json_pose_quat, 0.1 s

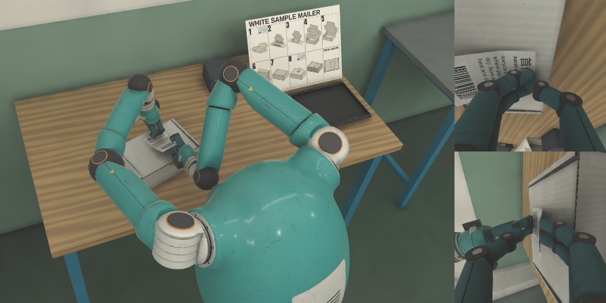R 467 -35 929, 93 -16 -34, -35 -1 -94, 20, tips 0 -17 145, 12 21 149, -12 20 147. L 572 -27 896, 1 -20 -98, 100 4 0, 0, tips 0 0 142, 12 -1 143, -12 -4 144. Base. Camera -416 582 2123, 48 -46 -75, -61 -78 10
{"right": {"position": [0.467, -0.035, 0.929], "rotation": [0.353, -0.550, 0.607, -0.452], "gripper": 0.020, "thumb": [0.000, -0.017, 0.145], "index": [0.012, 0.021, 0.149], "middle": [-0.012, 0.020, 0.147]}, "left": {"position": [0.572, -0.027, 0.896], "rotation": [0.074, 0.691, 0.716, -0.070], "gripper": 0.000, "thumb": [0.000, 0.000, 0.142], "index": [0.012, -0.001, 0.143], "middle": [-0.012, -0.004, 0.144]}, "base": [0.000, 0.000, 0.000]}

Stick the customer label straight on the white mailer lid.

{"right": {"position": [0.455, -0.078, 0.937], "rotation": [0.350, -0.550, 0.608, -0.453], "gripper": 0.015, "index": [0.012, 0.013, 0.145], "middle": [-0.012, 0.016, 0.146]}, "left": {"position": [0.574, -0.024, 0.889], "rotation": [0.074, 0.691, 0.716, -0.071], "thumb": [0.000, -0.017, 0.131], "index": [0.012, 0.013, 0.137], "middle": [-0.012, 0.010, 0.137]}}
